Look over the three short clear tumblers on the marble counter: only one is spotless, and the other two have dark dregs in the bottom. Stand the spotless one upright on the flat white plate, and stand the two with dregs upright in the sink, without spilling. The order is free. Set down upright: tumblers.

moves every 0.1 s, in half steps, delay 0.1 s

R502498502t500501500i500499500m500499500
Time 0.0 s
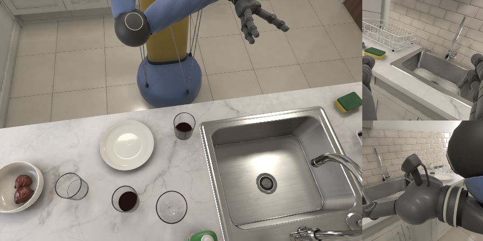C565 R590663420553507415418476447152t500408677i515590678m485590678e467645401

R491500494502500500500t500509500i500491500m500491500e488480486
R473504479506500503500t500512500i500488500m500488500e470456471
R452508462509500506500t500511500i500489500m500489500e441448462
R434510445515500507500t500509499i500490499m500490499
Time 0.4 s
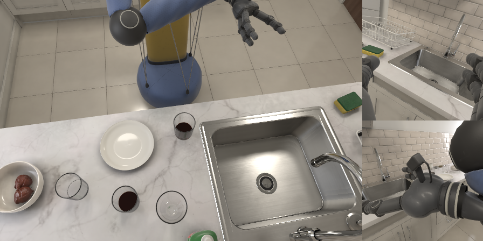C565 R586664417552510416419477447139t500418677i515580679m485580679e464642399

R424512435521500508500t500507499i500489499m500489499
R420512434525500510500t500506500
R420512434526500512500t500506500i500495500m500495500
R422512434528502513500t500498501i500497501m500497501
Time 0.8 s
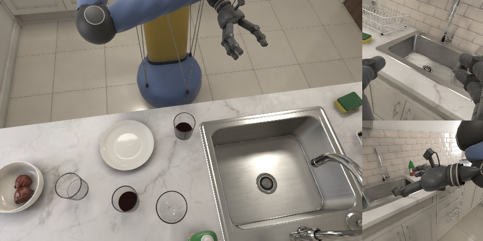C565 R569668403552527419420481443119t500427677i515568678m485568678e443633392

R422512431532502513500t500506502i500491501m500491501
R420514432532502513500t500503500i500499500m500499500
R422510432532500513500t500503500i500499500m500499500e392364480
R422512432532500513500t500501499i500504500m500504500e386378493
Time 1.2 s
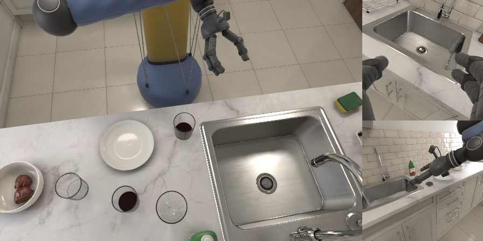C565 R551672388547549427421487440109t500431678i515563678m485563678e418623389

R422508432532500513500i500503500m500503500
R422512432532500513500t500501499
R420510432530500513500
R422514432528500513500
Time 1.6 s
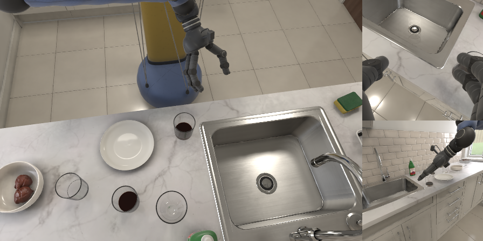C565 R534676372541569440422493438112t500432677i515566678m485566678e395604390

R422514431527500510500
R422514432523500510500
R425514437517500507500
R430512442510500504500
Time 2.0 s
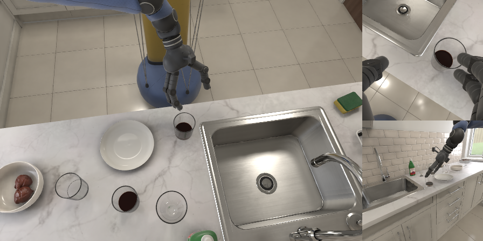C565 R516680357536581454422499437112t500432677i515567678m485567678e378599395

R444512456506500503500
R458508469
R479502482
hold
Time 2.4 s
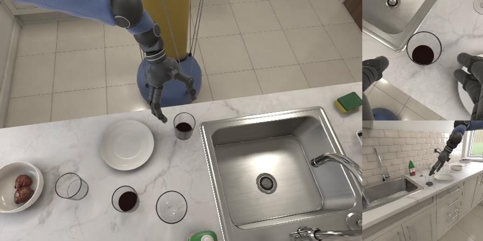C565 R505682348535584458422500437112t500432676i515567678m485567678e368599400

hold
hold
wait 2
R503496505
hold
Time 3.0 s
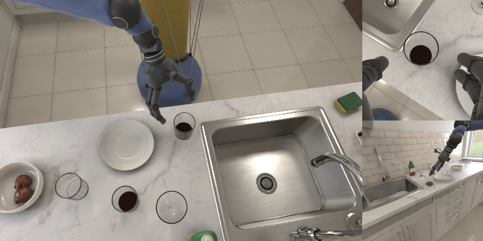C565 R504682348535583457422500437112t500432676i515567678m485567678e367599401

R503496505
hold
hold
R511516496t500504500i500498500m500498500
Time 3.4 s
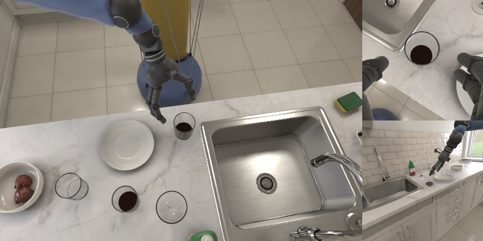C565 R504682348535583457422500437112t500432676i515567678m485567678e367599401

R520538487t500506500i500496500m500496500
R528556478e524530492
R529562472i500496500m500496500
R526552476i500496500m500496500
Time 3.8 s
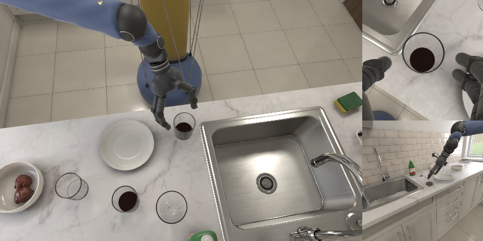C565 R509691344535584457422500437104t500437676i515563678m485563678e371603399

R517534485t500501500i500496500m500496500
R509514495t500502500
Rt500501500
Rt500507500i500495500m500495500
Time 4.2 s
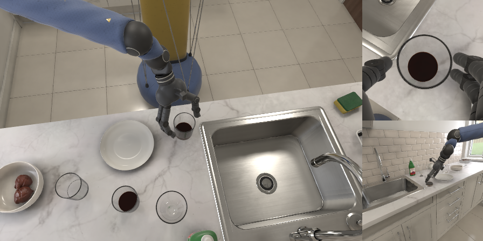C565 R512698341535584457422500437099t500438676i515560678m485560678e375607398

Rt500501500i500499500m500499500
R502500500t500501500i500498500m500498500
R502504498t500507500i500491500m500491500
R504506499t500510500i500489500m500489500
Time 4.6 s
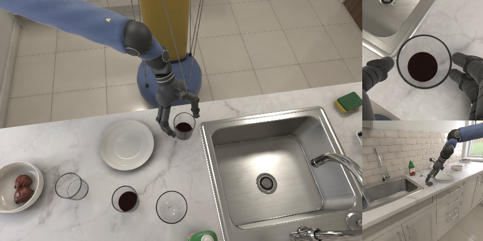C565 R512699341535583457422500437094t500441676i515557678m485557678e375608398

Rt500510500i500488500m500488500
R502498500t500511500i500488500m500488500
Rt500511500i500493500m500488500
Rt500501500i500499500m500499500
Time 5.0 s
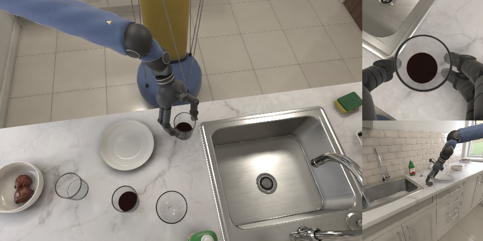C565 R512700340535583457422500437070t500452677i515545679m485544679e376608398

Rt500508499i500494499m500495499
Rt500516497i500488498m500489498
Rt500521496i500484497m500485497
R502494502
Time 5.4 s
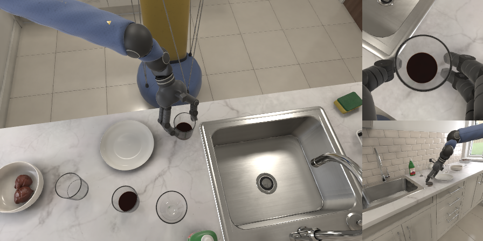C565 R512700340535583457422500437069t500453677i515545678m485544678e376608398

R502480502t500522496i500482497m500483497
R504462503
R508444501
R512438500
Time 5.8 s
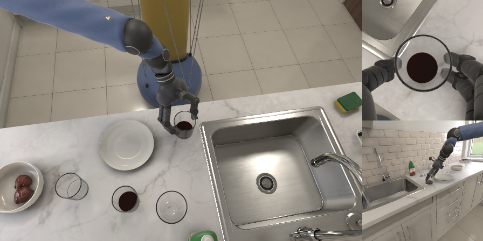C565 R512695340535583457422500437068t500453676i515545678m485543678e376606398

R516448499
R514464498
R508482501
hold
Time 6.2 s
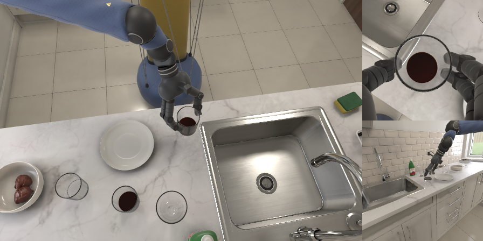C565 R515686339535583457422500437068t500453676i515545678m485543678e378601396

hold
R527496498
R554498493498498500500
R583502487498496500500
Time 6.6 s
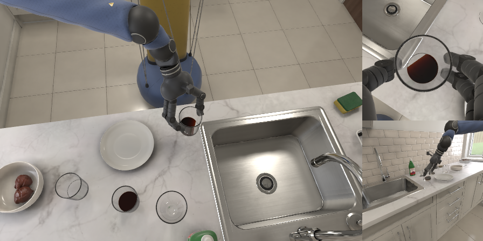C565 R518686338535583457422500437068t500453676i515545678m485543678e380601395

R600504482500494502500
R608506481500492500500
R610508482500492500500
R606514483498490500500
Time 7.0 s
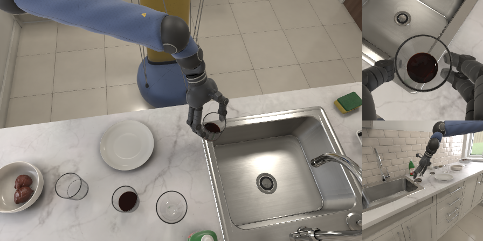C565 R539688334537584459425500433068t500453676i515545678m485543678e398603389

R606516483498490500500
R604524483498490500500
R604526483498490500500
R604534483498488500500
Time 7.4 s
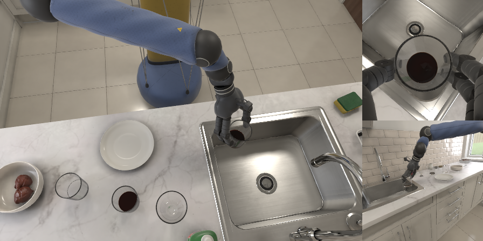C565 R562693330539584462431500428068t500453676i515545678m485543678e420606385

R602538482500488498500e598504498
R598544484500490498500e610470496
R598544484498492500500e622452500
R596546483496492499500e631458507
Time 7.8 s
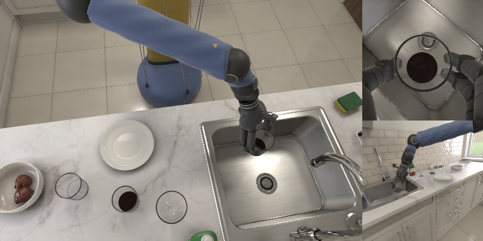C565 R585703325543584466437501422068t500453676i515545678m485543678e442604384

R592550485498492500500e625486518
R588556484e625512529
R585564486498498498500e626530537
R577572486
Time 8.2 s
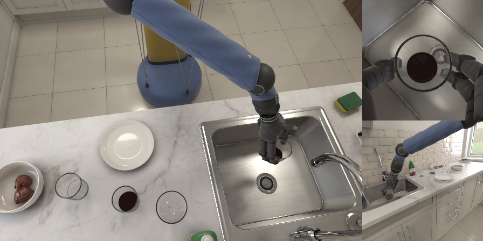C565 R605716321544584468441500420068t500453676i515545678m485543678e470600387

R564580490498500500500
R539582496
R520576499
R504560501e547546534
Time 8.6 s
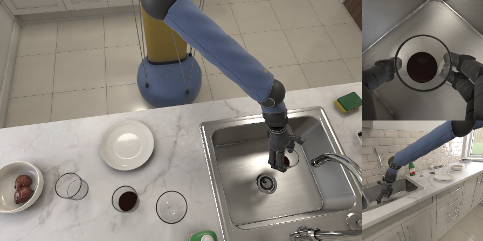C565 R617733319544584468441500419068t500453676i515545678m485543678e491612397

R500538502e535530524
R496522499
R497518504
R495510503
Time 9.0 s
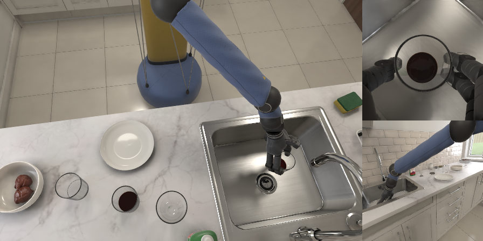C565 R618742319545583468441500419068t500453676i515545678m485543678e498618402

hold
R497502504
hold
Rt500516497i500487498m500487498
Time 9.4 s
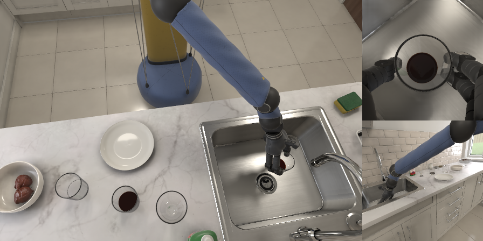C565 R618742319545583467441500419068t500453676i515545678m485543678e498619402

R499500504t500505500i500495500m500496500
R502498502t500499500i500501500m500501500
Rt500498500i500502500m500502500
R499494504t500497500i500503500m500503500
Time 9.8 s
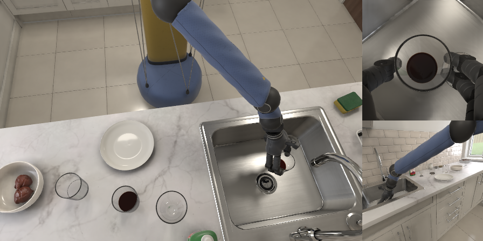C565 R618742319545583467441500419071t500452677i515546678m485545678e498619403

R493472507t500496500i500504500m500504500
R484448510t500489500i500512500m500513500
R468422511t500482500i500520500m500520500
R452408510i500517500
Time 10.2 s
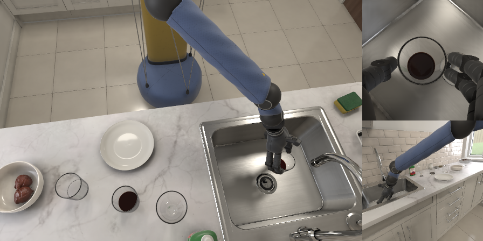C565 R616735320544583467441500419086t500444677i515554679m485553679e494614399

R434408505i500510499
R421420501
R411432498502502500500
R406438495502508500500
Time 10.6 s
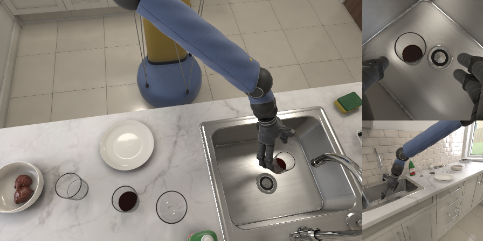C565 R601717320544583466440499420112t500432677i515567678m485566678e474597388

R402444492500512500500
R400448492500514500500
R400454492500516500500
R398456489500518500500
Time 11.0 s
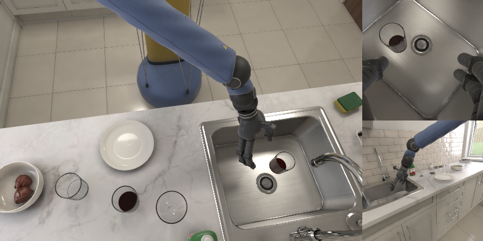C565 R579706318541583462433499426112t500432677i515567678m485566678e453586383

R396462489500520500500
R397464487500522500500
R395470487500524500500
R395474485500524500500
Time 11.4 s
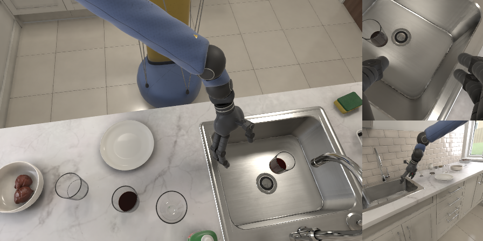C565 R556698315536582455422500437112t500432677i515567678m485566678e433579382

R393476485500524502500
R395480485500524502500
R393482486500526500500
R393482486498526500500
